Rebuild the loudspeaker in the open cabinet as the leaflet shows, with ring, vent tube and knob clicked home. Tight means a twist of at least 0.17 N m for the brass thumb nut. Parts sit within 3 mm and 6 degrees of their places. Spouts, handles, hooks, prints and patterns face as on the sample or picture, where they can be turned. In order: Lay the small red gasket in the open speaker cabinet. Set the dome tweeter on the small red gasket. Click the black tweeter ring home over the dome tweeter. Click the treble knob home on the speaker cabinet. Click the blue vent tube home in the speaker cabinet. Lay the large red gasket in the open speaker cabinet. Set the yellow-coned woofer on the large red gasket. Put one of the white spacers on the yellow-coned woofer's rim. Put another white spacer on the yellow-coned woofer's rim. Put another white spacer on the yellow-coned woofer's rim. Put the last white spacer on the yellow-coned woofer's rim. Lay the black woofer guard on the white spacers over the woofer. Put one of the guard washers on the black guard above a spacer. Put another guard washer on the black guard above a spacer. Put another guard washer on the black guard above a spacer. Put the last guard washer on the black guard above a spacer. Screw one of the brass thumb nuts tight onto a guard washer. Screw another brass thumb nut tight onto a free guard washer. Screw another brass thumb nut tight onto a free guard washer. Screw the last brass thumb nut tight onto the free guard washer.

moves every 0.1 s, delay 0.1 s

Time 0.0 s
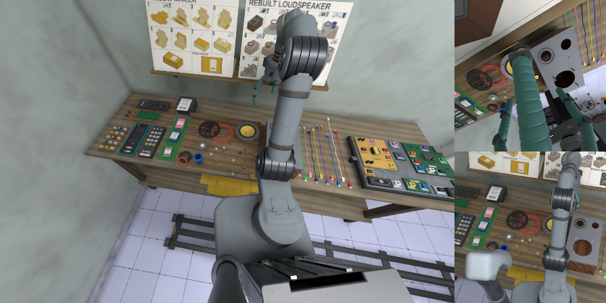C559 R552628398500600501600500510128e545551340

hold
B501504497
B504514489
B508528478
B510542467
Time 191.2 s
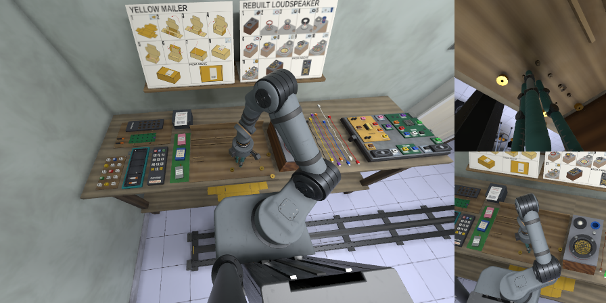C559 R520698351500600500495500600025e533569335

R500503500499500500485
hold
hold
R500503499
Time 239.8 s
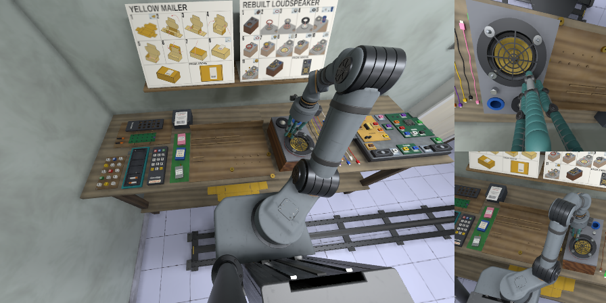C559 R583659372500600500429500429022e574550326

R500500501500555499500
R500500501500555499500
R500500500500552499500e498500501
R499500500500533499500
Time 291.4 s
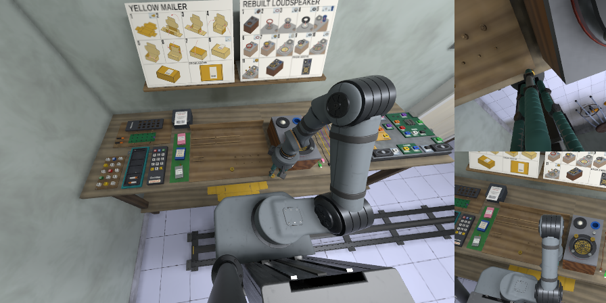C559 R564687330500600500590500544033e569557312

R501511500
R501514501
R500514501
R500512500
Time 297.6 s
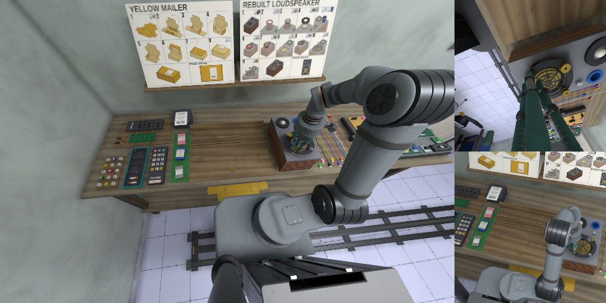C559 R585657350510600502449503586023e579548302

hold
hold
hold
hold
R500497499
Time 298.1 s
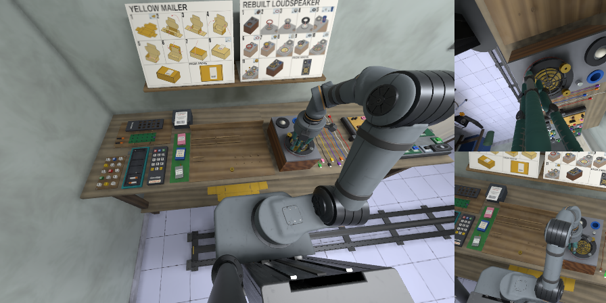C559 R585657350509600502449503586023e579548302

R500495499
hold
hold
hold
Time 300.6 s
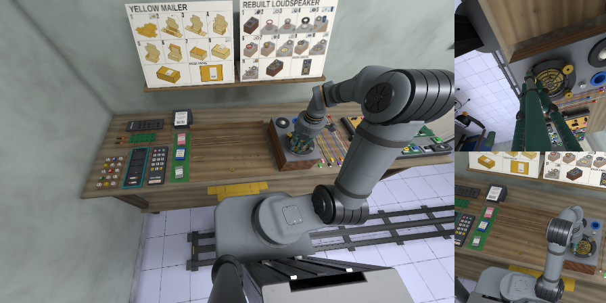C559 R585658350507600499449505586023e580549304

hold
hold
hold
R500501500500500502500
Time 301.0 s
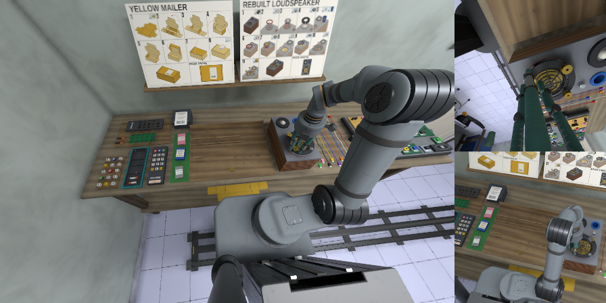C559 R585658350507600499449505586034e580549304

R500502500501500504500
R501502500501500505500
R501502500501500504500
R500501501501500503500
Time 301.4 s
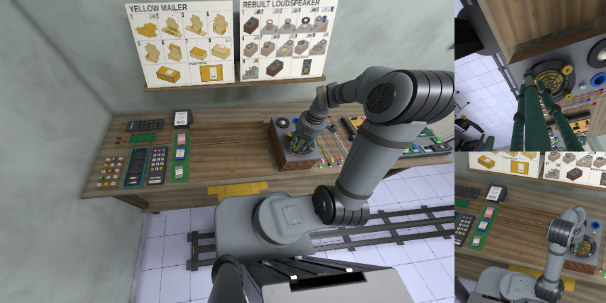C559 R585658350502600500449501586034e582549303

hold
hold
R500500500500500500482
hold
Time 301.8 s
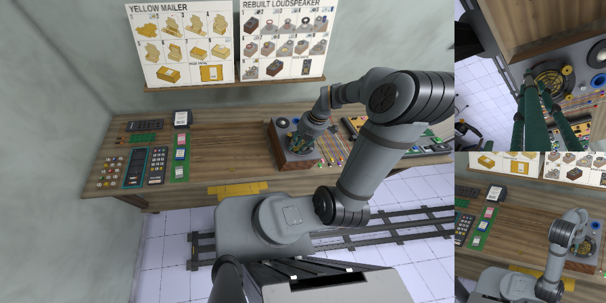C559 R585658350500600501449499586034e582549303

hold
hold
hold
hold
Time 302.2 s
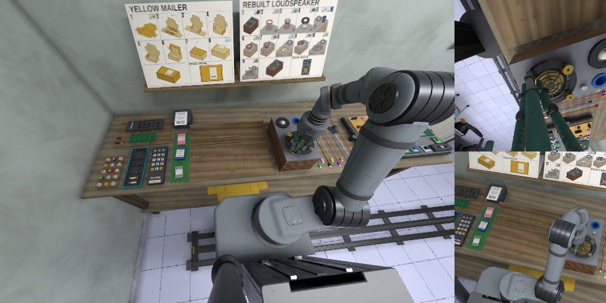C559 R585659350500600500449500586023e582549303

hold
hold
R500500502500500500490
hold
hold
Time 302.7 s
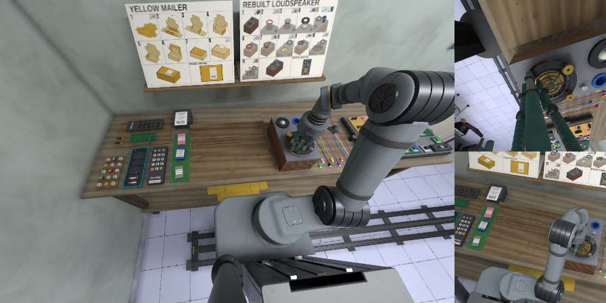C559 R586659350500600500449500586023e582549304

hold
hold
R499500502500522499500
R499500502500545499500
R500500502501555500500
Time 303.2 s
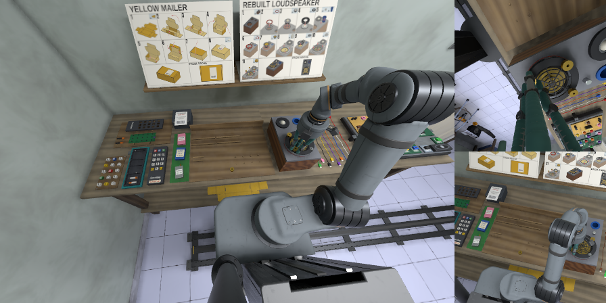C559 R585659350500600500478501598022e582549304

R500500502501556500500
R500500502500555499500
R500500502500555499500
R500500502501555499500
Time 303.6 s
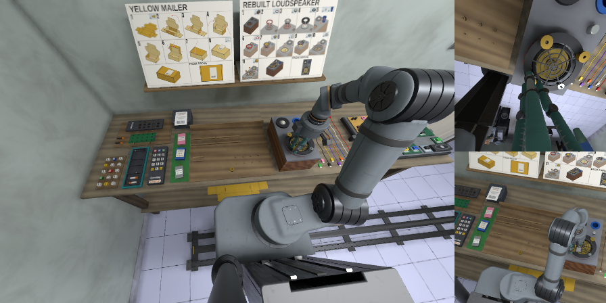C559 R585659350500600499557500582022e582548304

R500500502501555499500e500501498
R500500502500555499500
R500500502501555500500
R500500502501555499500
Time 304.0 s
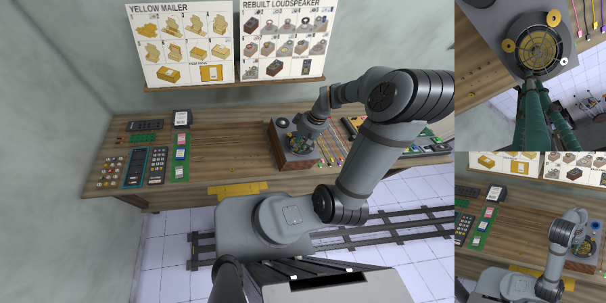C559 R585659350500600499597500524022e582549304

R500500502500555499500
R500500502501555499500
R500500501501554499500
R500500501500554500500e501501499
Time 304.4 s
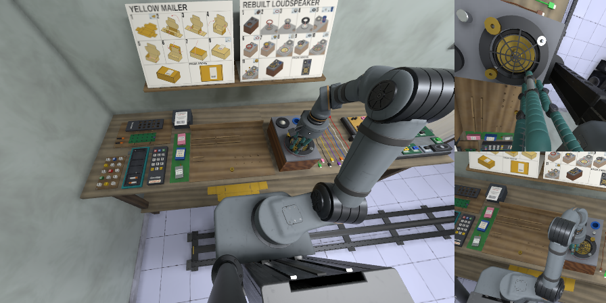C559 R585659350500600500584500445022e582548304

R500500501500555500500
R500500501501555499500
R500500501500555499500
R500500501500554499500
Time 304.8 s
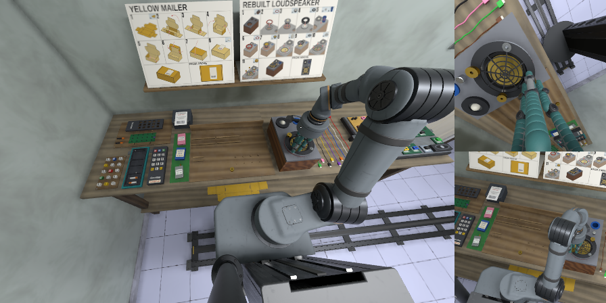C559 R585659350500600500507500400022e582548305

R500500501500554499500
R500500501500555499500e500501500
R500500501500555499500
R500500501500555499500
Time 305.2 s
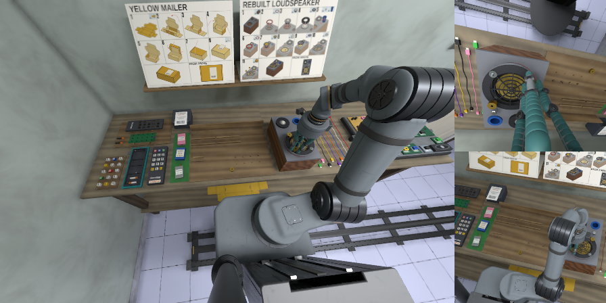C559 R585659350500600500432500427022e582548305

R500500501500555499500
R500500501500555499500
R499500501500550499500
R499500501500532499500
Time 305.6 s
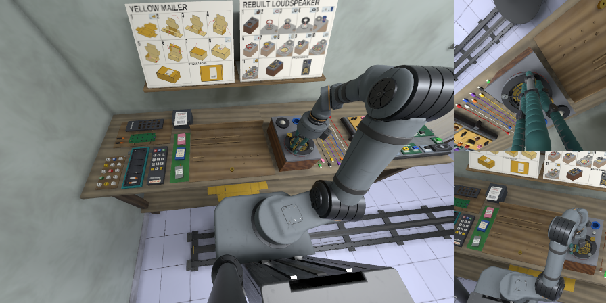C559 R586659350500600500400500497022e581548305

hold
R499500501500502500500
hold
hold
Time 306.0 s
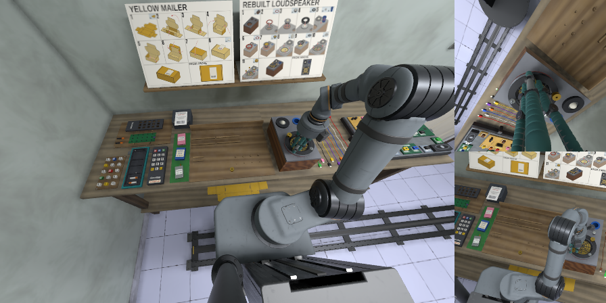C559 R586659350500600500400500509022e581548305

R499500501500476500512
R499500501500453500500e501502497
R499500501500444500500
R501500499500444501500
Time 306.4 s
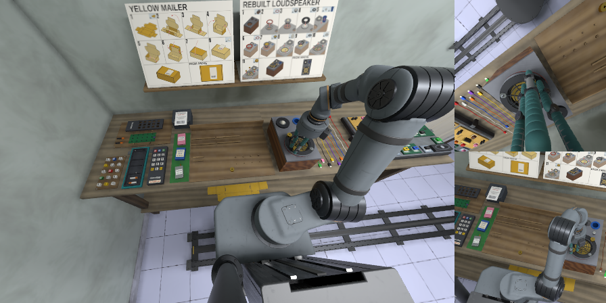C559 R585659350500600500411500455034e581548304

R501500500500445501500
R500500500500445501500
R500500500500444500500
R500500500500444500500
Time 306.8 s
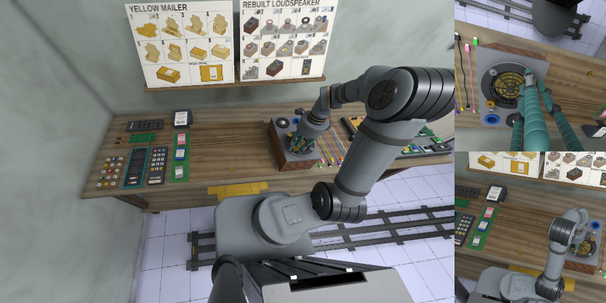C559 R586659350500600500472500404035e582548304

R500500500500444500500
R500500500500444501500
R500500500500445501500
R500500500500445500500e501503498
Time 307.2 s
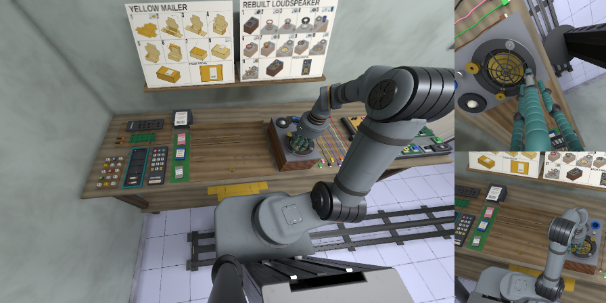C559 R585659350500600500552500415035e582548304

R500500500500445500500
R500500499499445500500
R500500500499445500500
R500500501500445501500
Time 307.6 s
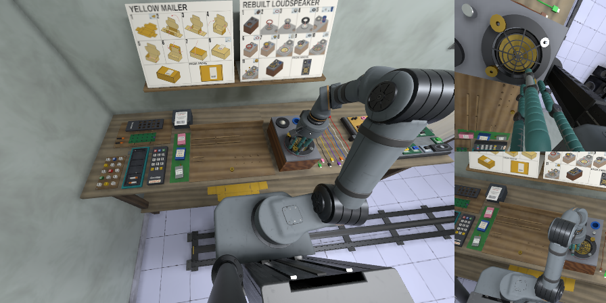C559 R585659350501600500598499480035e582549304

R500500500500444501500
R501500499500444500500
R500500500500444500500
R500500500500445500500
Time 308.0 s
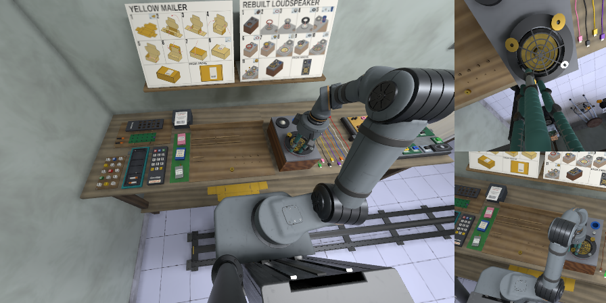C559 R586659350500600500581500559035e582548304

R500500500500445500500
R500500500499444500500
R500500500499445500500
R500500501500445500500e501503498
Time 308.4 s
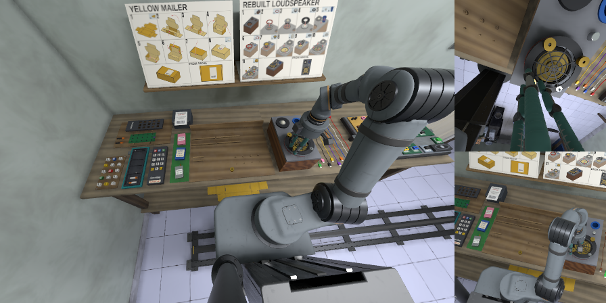C559 R586659350500600500511500599035e582548304

R500500500500444501500
R500500499500445501500
R500500500500444500500
R500501501500452500481
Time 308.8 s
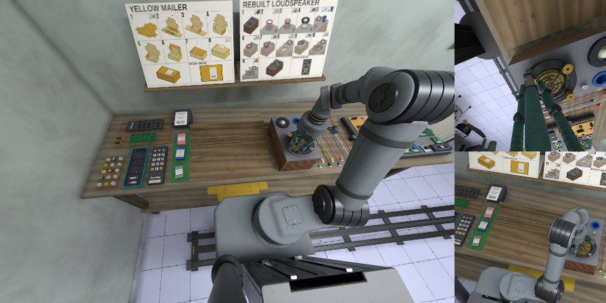C559 R585659350500600500434500575035e582549303

R500500500500491500500
R500500500500532500500
R500500500500552499500
R499500501500555499500
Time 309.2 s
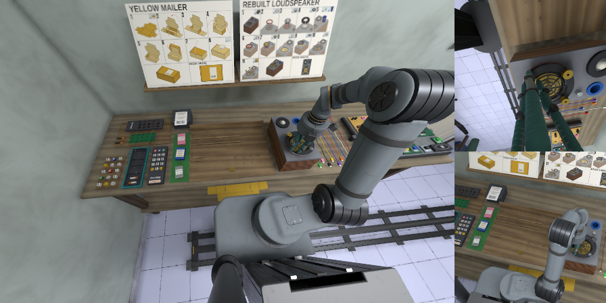C559 R585659350500600500454500589024e582549304

R500500502501556500500e501501499
R500500502501556500500
R500500502501556500500
R500500502500556500490
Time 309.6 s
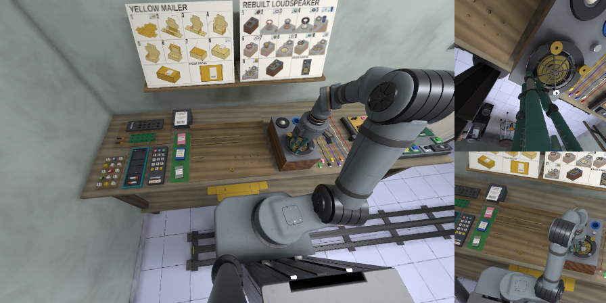C559 R586659350500600500525500597023e582549304

R500500502500555500500
R500500502501555499500e500502498
R500500502501556499500
R500500502501556500500
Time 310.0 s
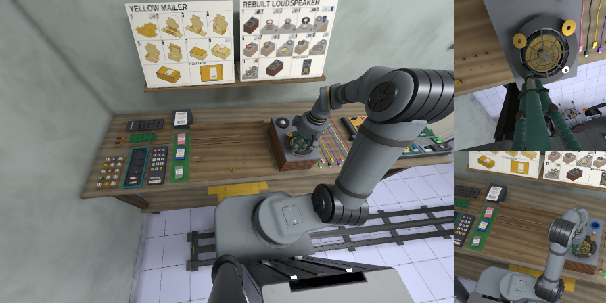C559 R585659350500600500593500538023e582549304

R500500502501555500500
R500500502500555499500
R500500502500555499500
R500500502501555499500
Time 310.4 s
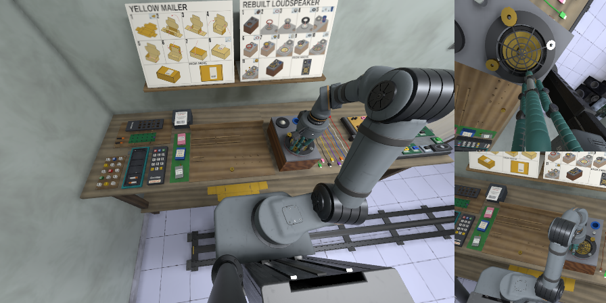C559 R585659350500600499591500458022e582548305

R500500502501556499500
R500500501501556499500
R500500501500555499500e501502498
R500500501500555499500
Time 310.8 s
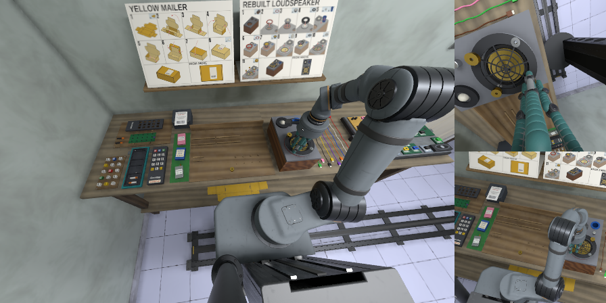C559 R585659350500600499530499405022e582549304

R500500501501556500500
R500500501501555499500
R500500501500555499500
R500500501500555499500
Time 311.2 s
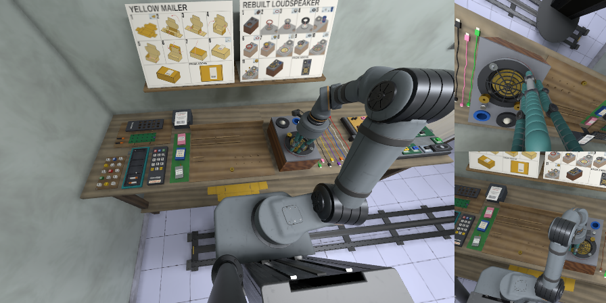C559 R585659350500600500459500409022e582549304

R500500501500556499500
R500500501500555499500
R500500501501555499500
R500500501501552499500
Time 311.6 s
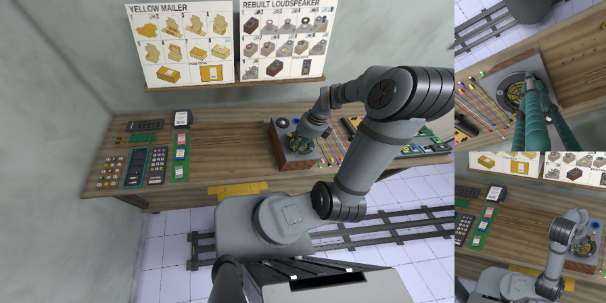C559 R586659350500600500402500478022e582548305

R500500501500532500500
R500500501500512500500
R499500501500502500500
hold
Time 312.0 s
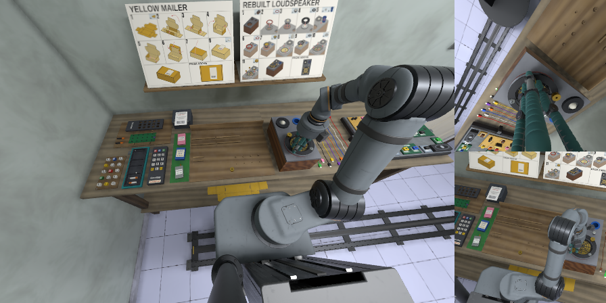C559 R586659350500600500400500508022e581548305

R499500501500495500512
R500500501500476500500e502504497
R500500501500456500500
R500500499500446501500
